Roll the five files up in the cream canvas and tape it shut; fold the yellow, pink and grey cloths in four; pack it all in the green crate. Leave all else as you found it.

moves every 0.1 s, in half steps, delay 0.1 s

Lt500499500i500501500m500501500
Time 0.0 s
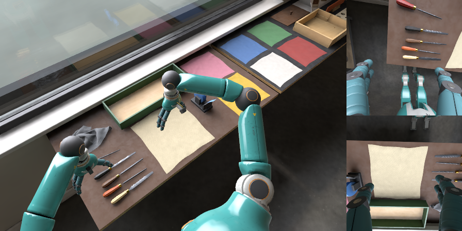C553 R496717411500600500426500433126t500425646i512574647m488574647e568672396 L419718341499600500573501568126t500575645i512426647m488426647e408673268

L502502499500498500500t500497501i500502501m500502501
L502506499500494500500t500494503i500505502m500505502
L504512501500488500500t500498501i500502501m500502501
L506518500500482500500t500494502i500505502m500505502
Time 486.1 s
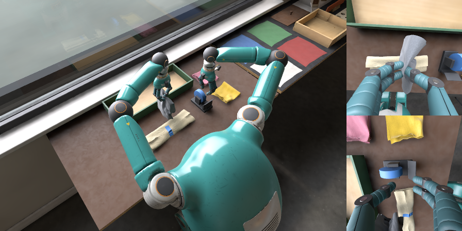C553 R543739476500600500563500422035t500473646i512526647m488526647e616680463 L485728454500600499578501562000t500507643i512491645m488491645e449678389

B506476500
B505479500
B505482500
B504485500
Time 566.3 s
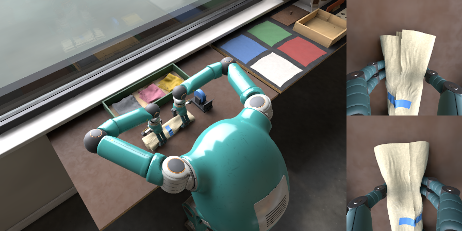C553 R505775447500600500565499424052t500466645i512536646m488535646e569710486 L473774420500600500435500576072t500545646i512456647m488457647e424695367

Rt500504500i500494500m500495500 Lt500491499i500507499m500506499
Rt500502501i500496501 Lt500490499i500507499m500506499
Rt500501500 Lt500490499i500508499m500507499
Rt500499500i500498500m500499500 Lt500489500i500509500m500508500
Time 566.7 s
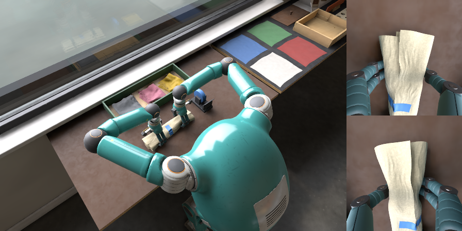C553 R505775447500600500565499424044t500470645i512532646m488530646e569710486 L473774420500600500435500576068t500543645i512457646m488458646e424695367

Rt500497500i500501500m500502501 Lt500492500i500508500
Rt500496501i500502500m500504501 Li500506500m500505500
Ri500502500 Li500505500m500504500
Rt500498500 Lt500498500
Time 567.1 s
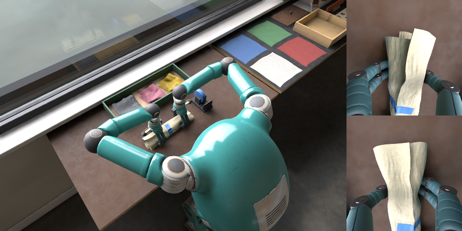C553 R505775447500600500565499424048t500467645i512532647m488532646e569710486 L473774420500600500435500576055t500535645i512462646m488464646e424695367

Rt500501500i500499500m500499500
Rt500505499i500497500m500496500 Lt500500499i500502500m500501500
Rt500509498i500494499m500494499 Lt500503500i500499500m500498500
Rt500510498i500493499m500493499 Lt500504500i500498500m500497500
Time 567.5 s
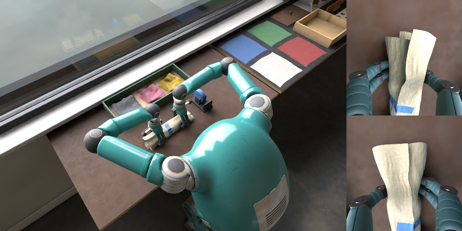C553 R505775447500600500565500424049t500466646i512533647m488532647e569710486 L473774420500600500435500576054t500535645i512463646m488465646e424695367

Rt500507499 Lt500504500i500498500m500497500
Rt500504500i500496500m500496500 Lt500503500
Lt500499500i500501500m500501500
Rt500502500 Lt500495500i500504500m500504500
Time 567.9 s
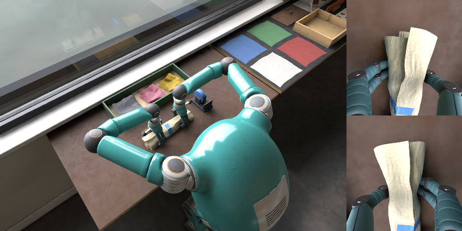C553 R505775447500600500565499424041t500471645i512530646m488529646e569710486 L473774420500600500435500576061t500540645i512461647m488462646e424695367

Lt500491499i500506499m500506499
Rt500501500m500498500
Ri500498500 Li500505500m500504500
Lt500497500
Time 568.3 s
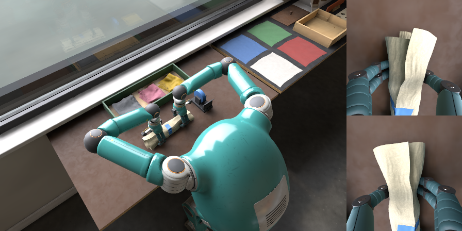C553 R505775447500600500565499424041t500471645i512530647m488529647e569710486 L473774420500600500435500576053t500535645i512464646m488465646e424695367

Rt500501500 Lt500499500i500503500
Rm500499500 Lm500502500
Lt500499500i500502500
Lm500501500
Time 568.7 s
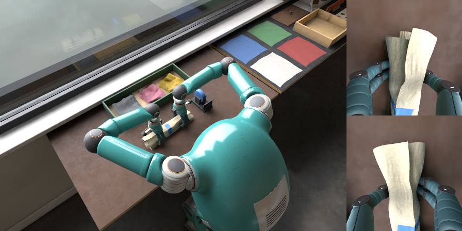C553 R505775447500600500565499424042t500470646i512530647m488529647e569710486 L473774420500600500435500576052t500534645i512465646m488466646e424695367

Lt500500501
Rt500501500
L498502501
Li500501500
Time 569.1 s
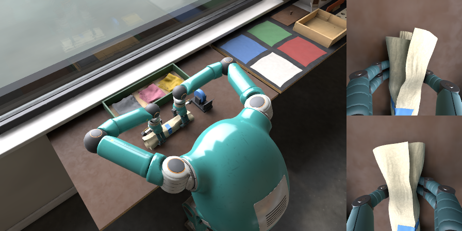C553 R505775447500600500565499424042t500470646i512530647m488529647e569710486 L473774420500600500435500576053t500535646i512464647m488466646e424695367

hold
hold
hold
Lm500501500
